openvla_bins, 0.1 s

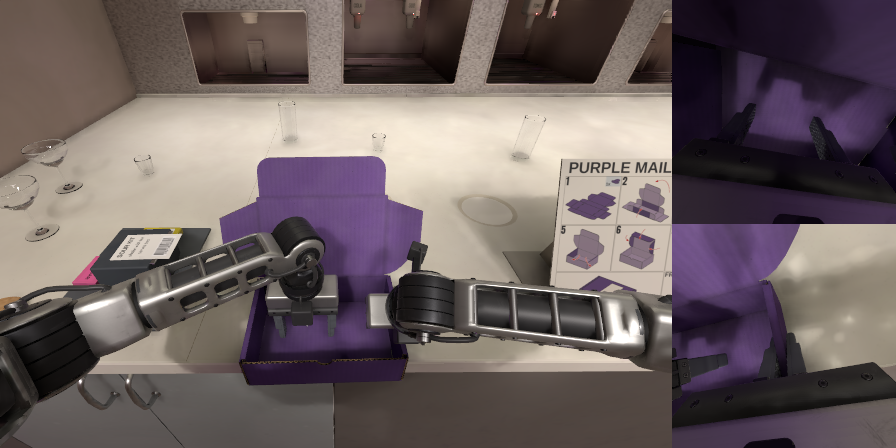R 100 164 550, -1 36 93, 100 0 1, 9. L -53 190 562, 0 78 63, 100 -2 2, 76. Base. Head -1 38. Camera 511, 0 -79 -62

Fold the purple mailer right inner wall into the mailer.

128 130 129 128 128 128 14 128 128 128 128 128 128 176 128 128 128 128 128
